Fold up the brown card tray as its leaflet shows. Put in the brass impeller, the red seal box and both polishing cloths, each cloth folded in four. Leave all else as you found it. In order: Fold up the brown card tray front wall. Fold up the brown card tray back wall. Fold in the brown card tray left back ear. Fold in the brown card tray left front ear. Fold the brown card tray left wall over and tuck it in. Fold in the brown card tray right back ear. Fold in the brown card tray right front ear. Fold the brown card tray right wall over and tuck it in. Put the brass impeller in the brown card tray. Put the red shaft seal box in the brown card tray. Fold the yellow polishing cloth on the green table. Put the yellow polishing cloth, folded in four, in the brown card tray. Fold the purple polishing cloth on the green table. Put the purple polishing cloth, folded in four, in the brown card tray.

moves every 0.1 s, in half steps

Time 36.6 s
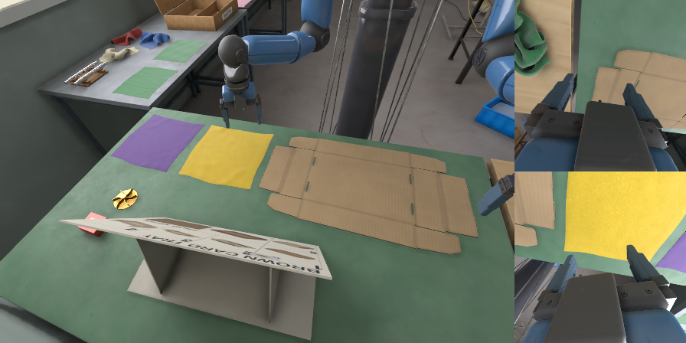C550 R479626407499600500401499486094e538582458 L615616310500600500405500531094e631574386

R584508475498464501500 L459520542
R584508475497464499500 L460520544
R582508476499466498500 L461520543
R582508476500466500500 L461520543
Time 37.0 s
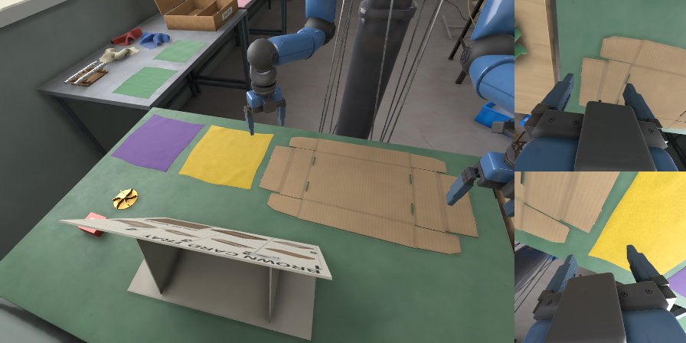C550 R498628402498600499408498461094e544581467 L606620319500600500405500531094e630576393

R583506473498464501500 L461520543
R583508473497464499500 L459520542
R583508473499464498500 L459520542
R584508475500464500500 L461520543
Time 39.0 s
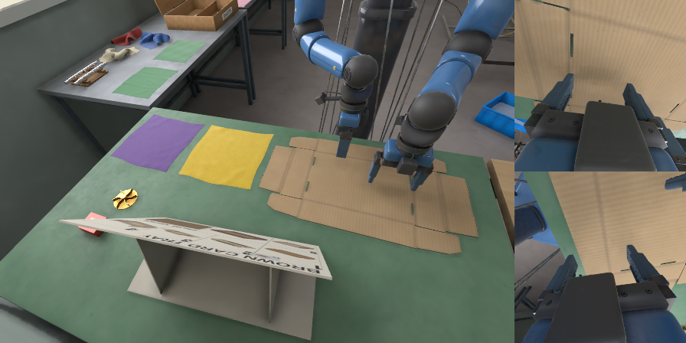C550 R554637386499600496468496405094e534581465 L578637348500600500405500532094e629580410

R497528507500502500500 L492526498
R496528508 L493526500
R497526507 L493524500
R498516504 L496514501
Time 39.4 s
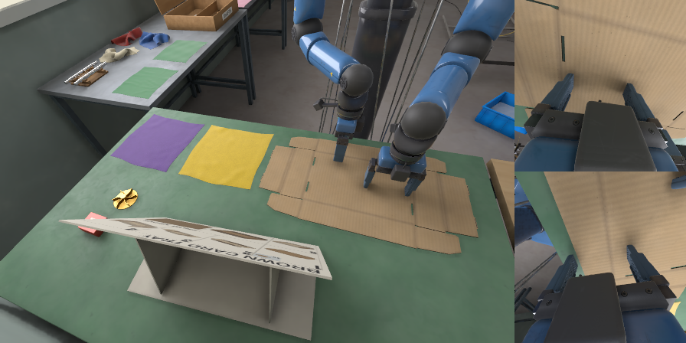C550 R554642387499600496468496406094e534581467 L576643348500600500405500532094e628580409

L500504500
hold
hold
L500500500
L500506500
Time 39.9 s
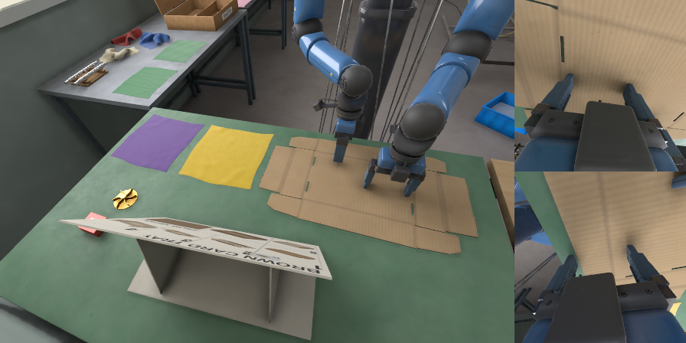C550 R554642387499600496468496406094e534581467 L576643348500600500405500532094e628580409

L500512500
L500514500
L500516500
L500518500
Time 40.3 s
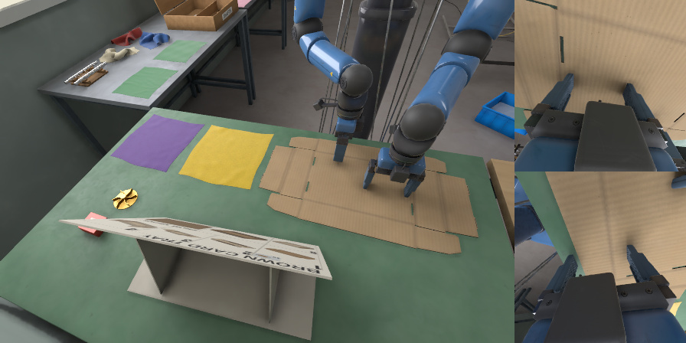C550 R554642388499600496468496406094e534581467 L576644348500600500405500532094e627580409

L501520502
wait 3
R499504498
L500522500
R498506497
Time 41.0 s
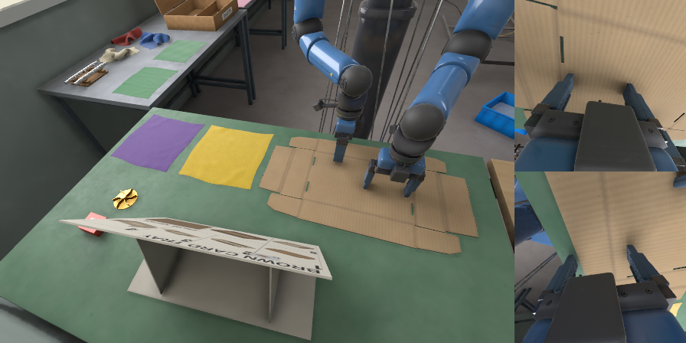C550 R554643388499600496468496406094e534581467 L576644348500600500405500532094e627580409

R499506496 L500520500
R499504496
R499502496
hold
hold
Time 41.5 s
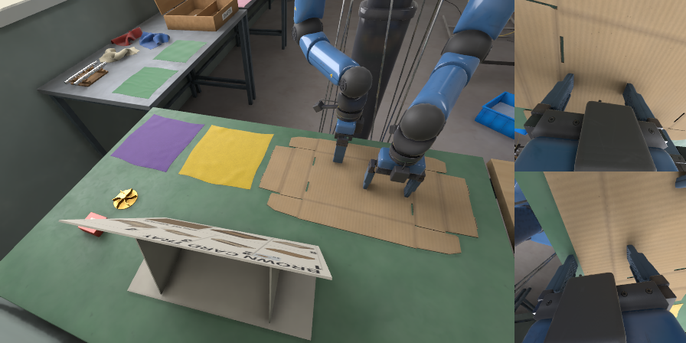C550 R554644388499600496468496405094e534581467 L576644348500600500405500532094e627580409

hold
R498504494
R497506492
R496506491
R497504488
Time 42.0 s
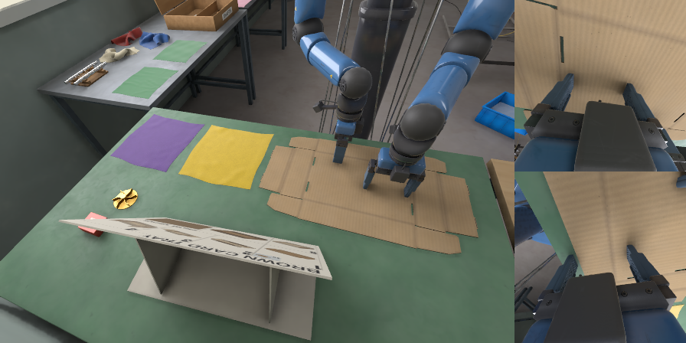C550 R554644388499600497467497405094e534581466 L576644348500600499405500532094e627580409

R495504486
R495504486497500499500
hold
R496502491
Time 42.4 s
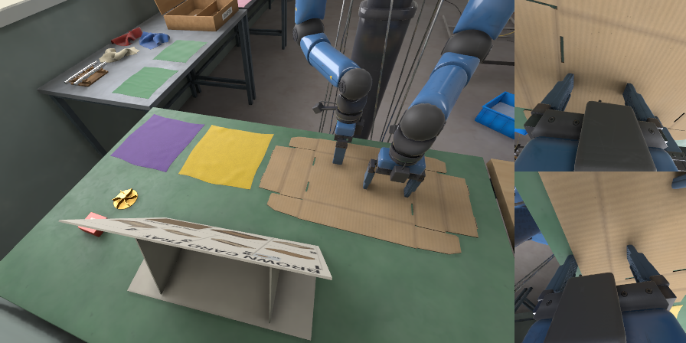C550 R554644387499600497467497406094e534581465 L576644348500600500405500532094e627580409

hold
R497504492
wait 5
R496504491
R495504489
R495502489 L500522500
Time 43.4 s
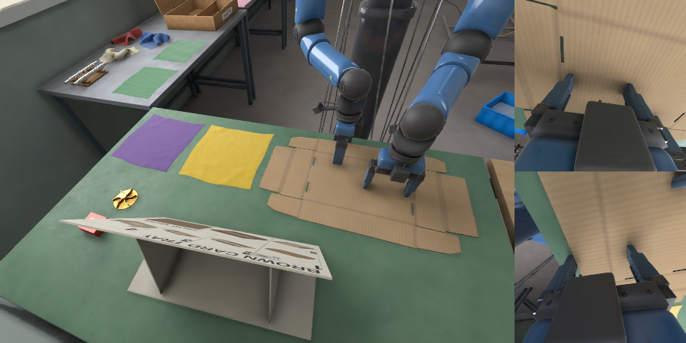C550 R553644386500600497467497406094e534581465 L576643348500600499405500531094e627580409

R497500488
R497498488 L501522502
R498494489
R499490491
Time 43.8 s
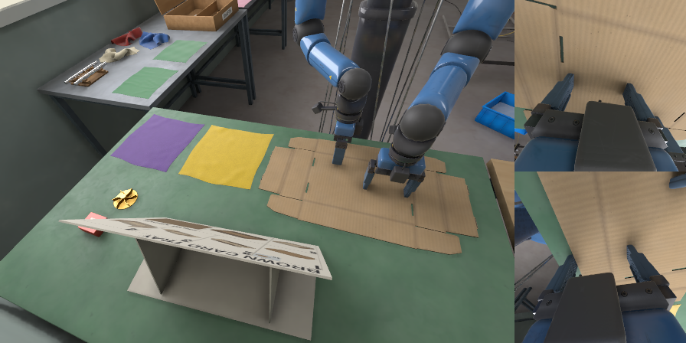C550 R553643386499600497468497405094e534581465 L576643347500600500405500531094e627580409

R499490491
R498490489
R498490489
R499488488
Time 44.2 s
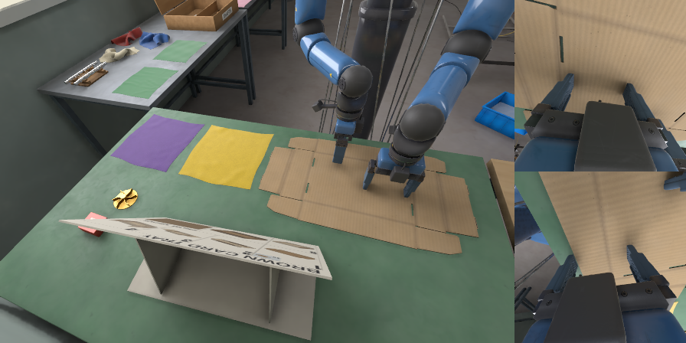C550 R553641385499600496468496405094e534581465 L576643347500600499405500531094e627580409

R498490489
R498496497
hold
hold
hold
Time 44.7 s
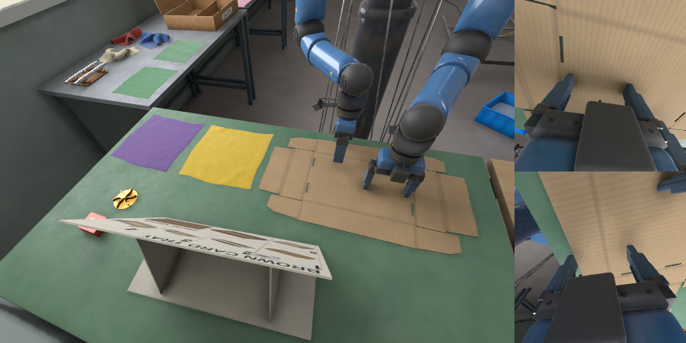C550 R553640385499600496467496406094e535581464 L576644347500600499405500531094e627580409

hold
hold
R499502496
hold
R499502496
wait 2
R501504502
